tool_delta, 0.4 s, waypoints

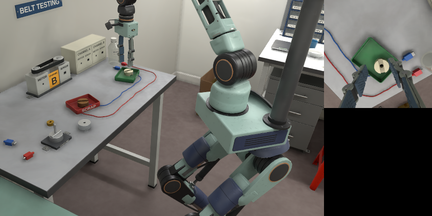R -130 574 1345, 0 100 -1, -70 0 71, 52. Base. Camera 659, 3 52 85, 100 -6 0

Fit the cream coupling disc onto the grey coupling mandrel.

R480505548499500495500 B500500500
